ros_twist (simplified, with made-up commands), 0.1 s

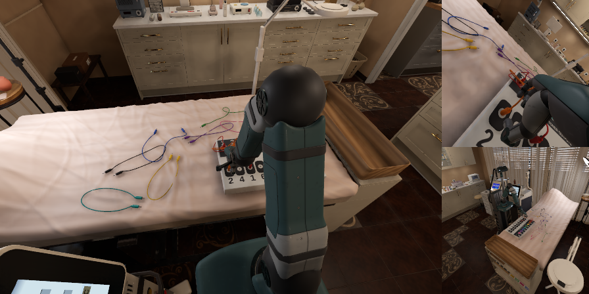R 506 10 91, 1 0 -100, 100 -1 1, 35, tips 16 12 111, 15 81 112, 6 43 74. Base. Head -12 49. Camera 17 156 798, 64 -14 -75, -21 -98 0

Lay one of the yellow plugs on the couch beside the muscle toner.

twist: {linear: {x: 0.002, y: -0.004, z: 0.107}, angular: {x: 0.00, y: 0.00, z: 0.00}}
gripper: {position: 0.035}
thumb: {thumb_x: 0.000, thumb_y: 0.000, thumb_z: 0.000}
index: {index_x: 0.000, index_y: 0.000, index_z: 0.000}
middle: {middle_x: 0.000, middle_y: 0.000, middle_z: 0.000}
cmd_vel: {linear: {x: 0.000, y: 0.000}, angular: {z: 0.00}}
head: {pan: 0.00, tilt: 0.00}
